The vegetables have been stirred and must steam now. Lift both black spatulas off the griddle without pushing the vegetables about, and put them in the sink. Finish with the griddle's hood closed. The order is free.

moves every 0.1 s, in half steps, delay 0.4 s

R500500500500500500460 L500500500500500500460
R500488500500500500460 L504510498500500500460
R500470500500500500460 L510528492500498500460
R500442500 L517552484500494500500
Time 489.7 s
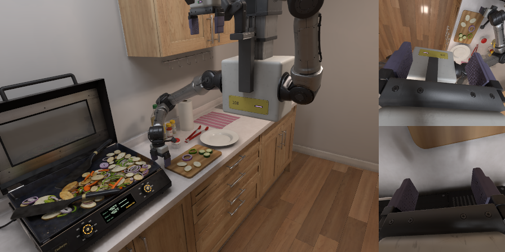C524 R447678537500600500576500435094e453616617 L515513472500600500424500565094e592492463

R500416500500500500461 L522576476500492500500
R499400497500498500500 L527592472500492500464e537520443
R499394490500492500500 L530598469500492500500
R505396477500484500500 L532600470500490500500
R506402464501476498500 L532600470500490500500e534520460
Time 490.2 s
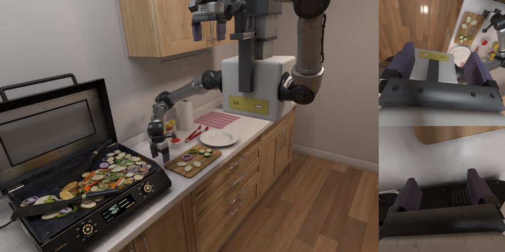C524 R447667537500600500576500435071e451611618 L518522469500600500422500563077e597493458

R508420453501468498500 L532600470500490500500
R509440447500464500500 L533598469500490500500e525536445
R510456445500462500500e477504434 L532600470501490498500e519540442
R508464444500462500500e473484437 L530600469500492500500e518534455
R507464446500462500500e472474438 L530600469500492500500e518528467
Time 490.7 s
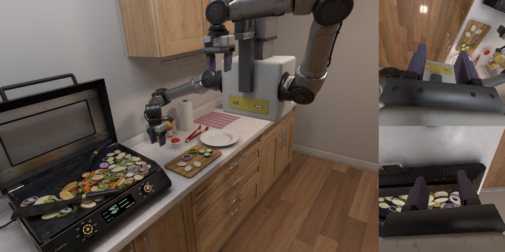C524 R448642531500600500585500448050e446608611 L525548461500600500417500556050e606499445

R510466445500460500500e474474439 L532600470500490500500e515528467
R509466447500462500500e477472441 L530596469500490500500e512528470
R508466449500464500500e481472444 L529594471500490500500e510542457
R507472458500470500500e487478452 L526580476500492500500e508548456
R505480468500478500500e490482466 L519558484
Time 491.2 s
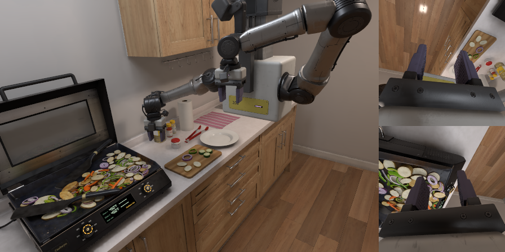C524 R450632517500600500598500479050e440605595 L534574453500600500413500549050e610507434

R502488482500488500500e494488482 L510532492500498500500
L502512497
L501502498
hold
hold
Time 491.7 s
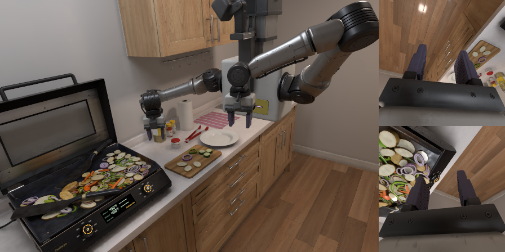C524 R451625507500600500600500503050e436600584 L539592448500600500410500544050e612516425

B502500498
B506500494
R500500500 B512500487
B519500480
B527501473
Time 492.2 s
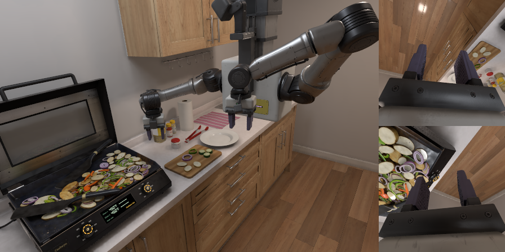C524 R451625507500600500600500503050e436599584 L539593448500600500410500544050e611516425

B533502467
B539502461
B545503455
B551506450
B556509445
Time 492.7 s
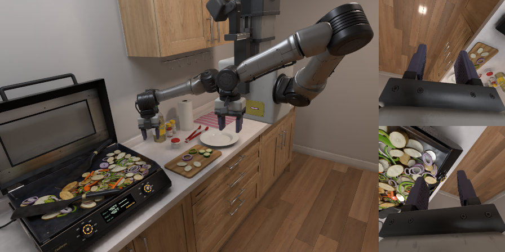C524 R442625508500600500600500495050e433600587 L525593443500600500414500551050e595516415

B561511441
B564514438
B567518435
B569523433
B570527431
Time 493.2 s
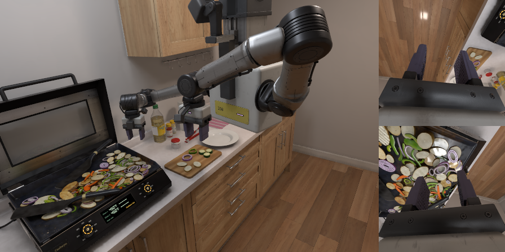C524 R422625512500600500597500477050e427600591 L491593432500600500424500566050e555516392

B570530430
B569533430
B566537431
B563540431
L500500500 B559541433
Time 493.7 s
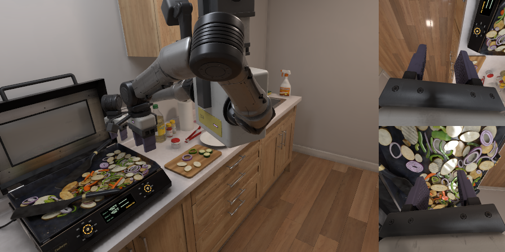C524 R403625514500600500590500457050e425600591 L453592422500600500440500580050e513516371

B554542436
B549542439
B544541442
B539539447
B533537451
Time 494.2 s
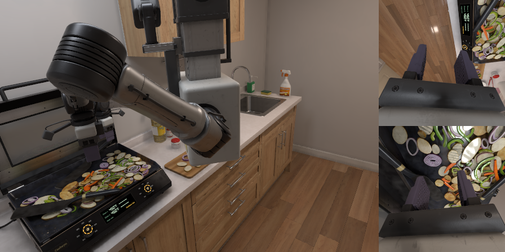C524 R387625516500600500575500434050e428600583 L411592413500600500464500593050e449516348

B528534457
B523529463
B518524469
B513520475
B510515481
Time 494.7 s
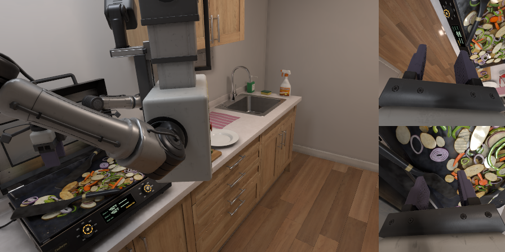C524 R382625515500600500562500421050e435600574 L387592410500600500482500598050e411516339

B506509488
hold
hold
hold
hold
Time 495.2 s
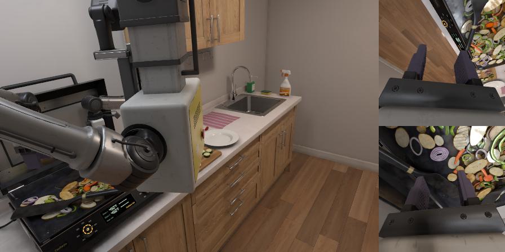C524 R381625515500600500555500416050e439600569 L377592410500600500490500600050e396516336

hold
R500502500 L500502500
R500510500e500510500 L500510500e500510500
R500526500e500526500 L500526500e500526500
R500542500e500540500 L500542500e500540500
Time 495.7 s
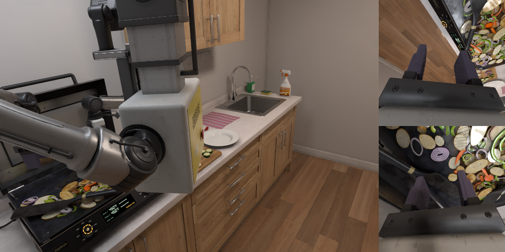C524 R381625515500600500555500416050e439600569 L377593410500600500490500600050e396516336

R500544500e500544500 L500544500e500544500
R500536500e500540500 L500536500e501540498
R500520500e500524500 L500520500e501524498
hold
hold
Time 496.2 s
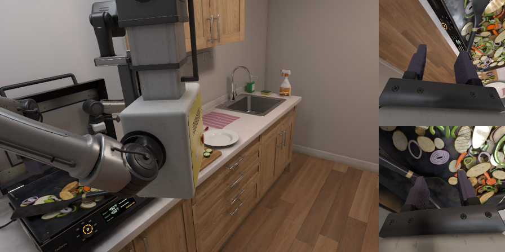C524 R381633515500600500555500416050e439607569 L377600410500600500490500600050e396523337

hold
hold
R493502507500494500500 L503514514500498500500
R484502518501486498500e501486506 L506530529499496502500
R475502534501474498500e500474507 L509550550500492504500
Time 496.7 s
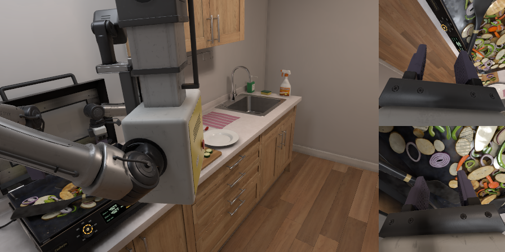C524 R381635515500600500555500416050e439609569 L377602410500600500490500600050e396526336

R467502543503466499500e500480504 L511564563500490504500
R462502547503462499500e497490501 L514574572500488504500
R459502548501462498500e494492499 L512578576499488506500
R458504549501462498500 L514578577499488506500
R458504549503460499500 L514576577500488507500
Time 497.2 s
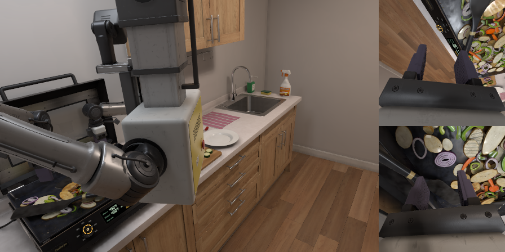C524 R377635521501600501568500427050e439606570 L379612419498600499485500599050e391526349

R459504548503460499500 L513574574501488506500e484526617
R463502545503464499500 L512570568500490504500
R471502536503472499500 L509554555500492504500
R481502523502480501500 L508538537501494503500
R489502510500490500500 L503518518
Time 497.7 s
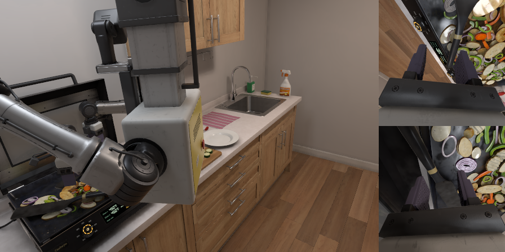C524 R366636534502600503589500454050e437605569 L383631438493600498474500597050e384530379

hold
hold
hold
R506516499502502501500 L501518503
R509534496503504499500 L500538504
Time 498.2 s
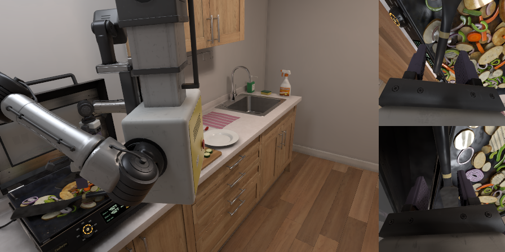C524 R362637540502600504595500468050e435604568 L384640447491600497470500595050e383535392

R512548496503506499500 L501552506
R509548496503504499500 L501550506e485538521
R506544499 L500546504e479546508
R503538499502502501500 L500540500e474550496
R501532498 L500534500e476544493
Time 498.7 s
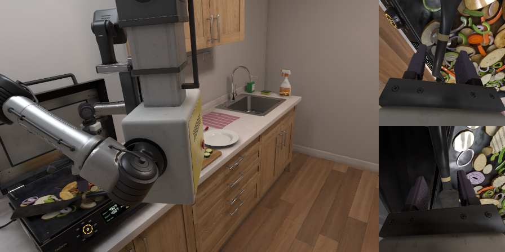C524 R363641539502600505594500467050e436605569 L384645447491600497470500595050e382537394

R501528498 L500528500e482536496
R500518500 L500518500e489522498
Le496508500
hold
R500500500500500500460 L500500500499500502460
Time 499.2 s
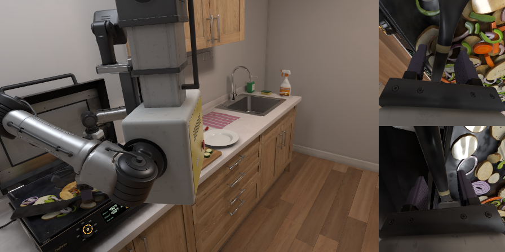C524 R364652538502600507593501464050e438610568 L384656448491600497470500595050e376550396

R500500500500500500460 L500500500499500502460
R500500500500500500460 L500500500500502500460
L500500500500502500460
R500500500500500500460 L500500500500500500461
R500500500500500500465
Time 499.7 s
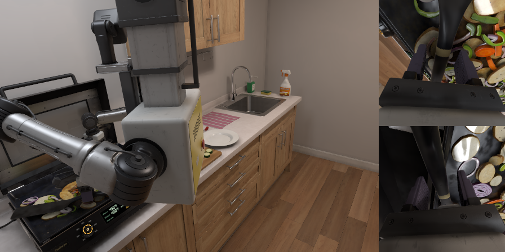C524 R364653538502600507593501464050e438610568 L384657448491599497470500595048e376551396

hold
hold
hold
hold
hold
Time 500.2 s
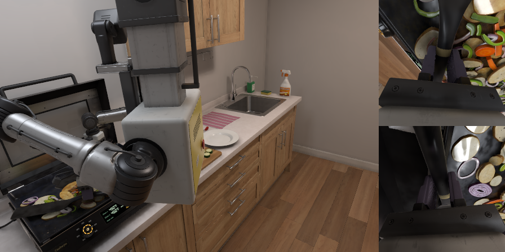C524 R364653538502600507593501464023e438610568 L384657448491600497471500596023e376551396

hold
R500492500499504497500 L499488502
R499480502499506497500 L501472503501500498500
R497460501 L499454502
R501444498500502500500 L501442498500498500500
R513424489 L503430488500492500500
R528416477 L507424476501486498500
R552432457e515470514 L511444460502478497500e516454447
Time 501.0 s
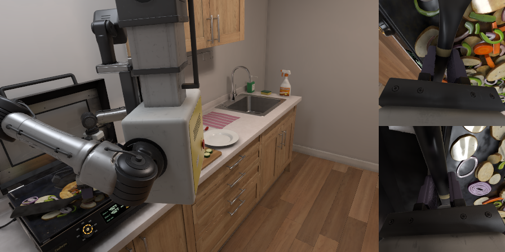C524 R364650539503600507593500462023e437609568 L384654448491600497471500596023e376548393

R571458438e522466518 L515470446503470495500e515466448
R579478422498498499500e514478511 L517488438503466495500
R572486410e501492503 L515492437502464497500
R548490398496494500500e472494488 L515492437502464497500
R524494388493490500500e447492475 L517492438501466494500e502496436
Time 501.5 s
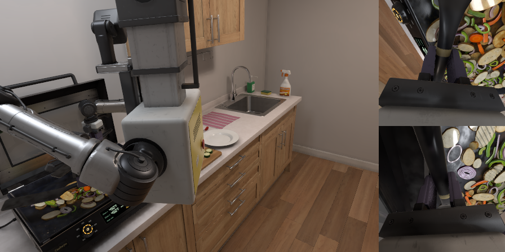C524 R371633532503600507592500462023e439601571 L386638442493600498459499591023e380537381

R498498384492486502500e428500461 L517492442503468495500e494514421
R484502392492486502500 L515494446502470497500e493522420
R481504416493488500500 L512496458502476497500e496520434
R483502443494492501500e458498469 L508496472501484498500e498516454
R489500472e479494485 L503498488501492498500
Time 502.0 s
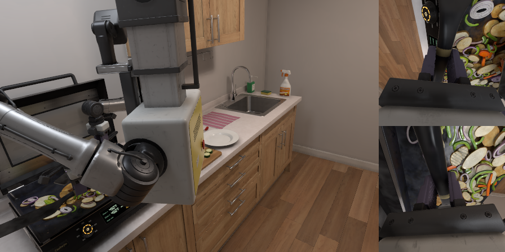C524 R384630507502600504594500466023e431599567 L390636426498600499433500574023e381534365

R496500491e493494496
hold
hold
hold
Le489526484
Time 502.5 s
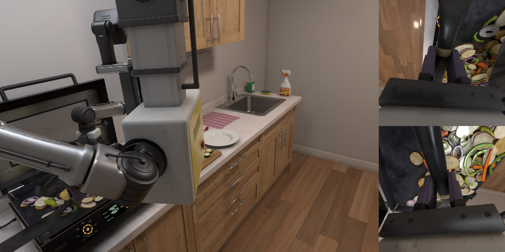C524 R380630491500600500596500473023e421600560 L392635418500600501422500562023e380538355

L500500500e478558468
Le472576457
Le476578459
Le480576464
Le482578468
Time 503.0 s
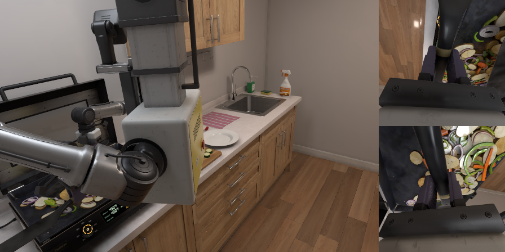C524 R380630491500600500596500473023e421600560 L392635418500600501422500563023e378543351

Le484580472
Le488582478
Le490578482
Le495554490
hold
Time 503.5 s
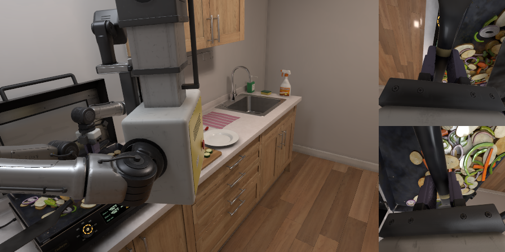C524 R380630491500600500596500473023e421600560 L392635418500600501422500563023e373563343

hold
hold
hold
B500499500
B499498499
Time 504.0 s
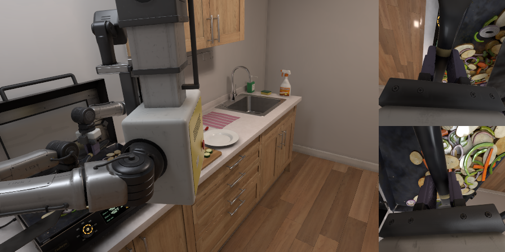C524 R380630491501600500596500473023e421600560 L392635418500600501422500563023e371574340

B497495498
B495492496
B493489494
B491486493
B490483492
B489480490
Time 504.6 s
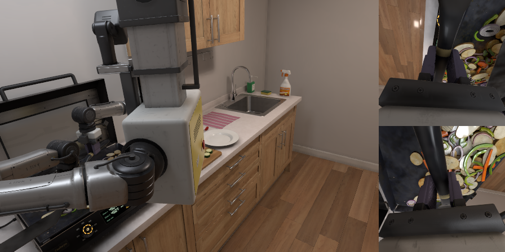C524 R381630493500600500596500473023e423600562 L393635419501600501422500563023e372574342

B487478488
B485475487
B484472486
L499500502499500502500 B483469485
B482466484
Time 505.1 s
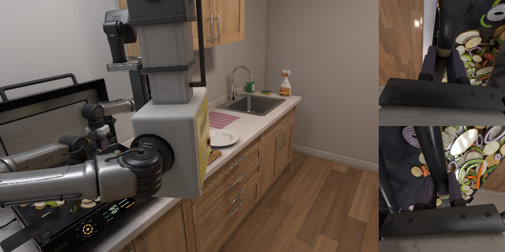C524 R388630502500600500596500471023e431600569 L398635428500600501424500565023e375574351

B481462483
B480459481
B479456479
B478454478
B477451478
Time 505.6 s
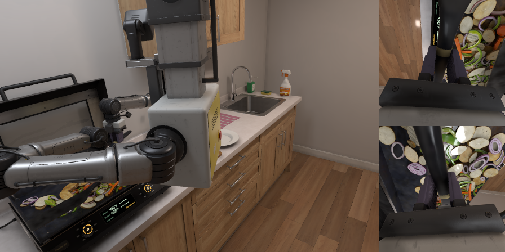C524 R403630519500600500594500466023e449600585 L409635445500600500427500569023e382574370

B478448477
B478445476
B477442475
B477440474
B478437473
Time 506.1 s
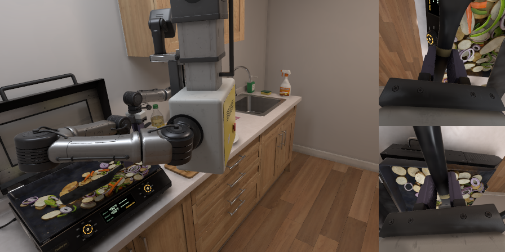C524 R427630548501600500591500458023e482600612 L428635474500600500433500574023e396574404

B478434472
B479432472
B480430471
B481428471
B482426470
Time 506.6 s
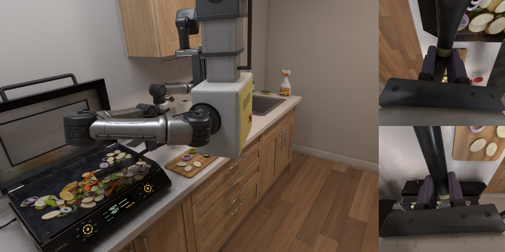C524 R456630581500600500587500450023e517600640 L450635507500600500440500580023e412574441

B483425470
B484423469
B486422469
B488420469
B490420469
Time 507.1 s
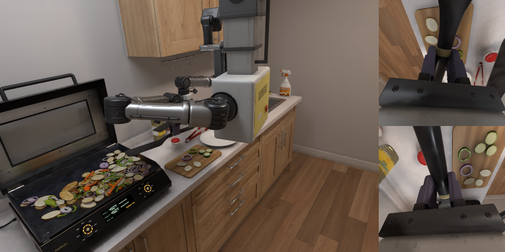C524 R491630618501600500581500441023e557600671 L476635545500600500449500586023e431574484

B491420468
B493420468
B495419469
B497419469
B499420469
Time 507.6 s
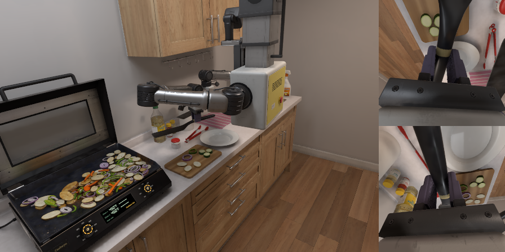C524 R525630653501600500575500433023e592600696 L503635581500600500458500591023e450574521

B500421469
B502422470
B504424470
B505426471
B506427471
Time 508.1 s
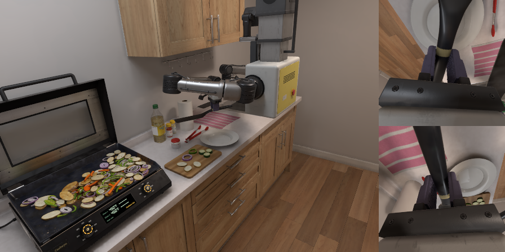C524 R567630694501600500566500425023e643600731 L537635626500600500469500595023e479574577

B508429472
B510431472
B511433473
B511436474
B512438475
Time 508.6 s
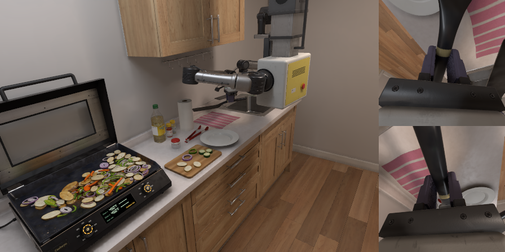C524 R604630727501600500557500418023e683600757 L567635663500600500480500598023e504574621

B513442476
L498498499 B513444477
B513447477
B514450478
B514453480
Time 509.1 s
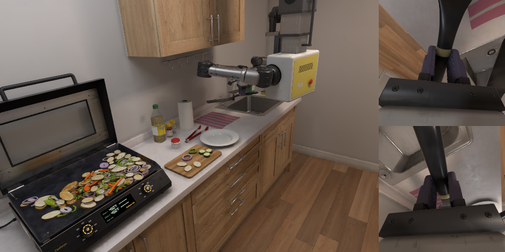C524 R637630756501600500549500413023e717600778 L594635696500600500489500599023e526574659

B513456481
B513459482
B512463483
B512466485
B511469486
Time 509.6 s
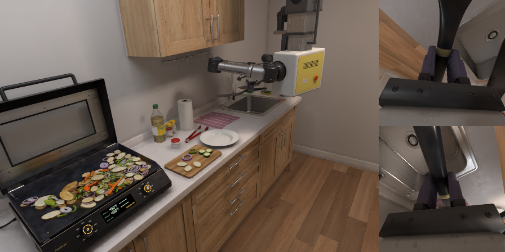C524 R661630777500600500543500410023e740600791 L614635719500600500496500600023e541574684

B511472488
B510475489
B508479490
B507482491
B506485493
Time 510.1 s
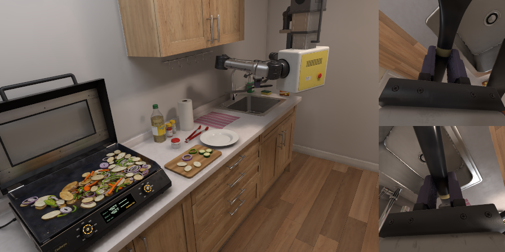C524 R683630794500600500537500407023e763600803 L632635739500600500502500600023e558574711

B505488495
B504491496
B503495497
hold
hold
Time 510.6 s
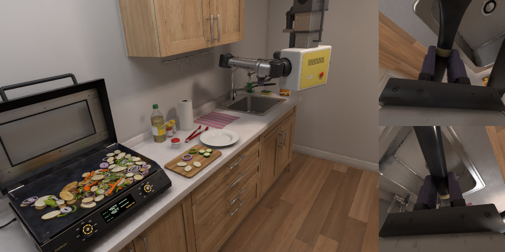C524 R693630802500600500534500406023e773600809 L641635749500600500506500600023e565574722

hold
hold
hold
R487516502499500502500
R472534507498500503500
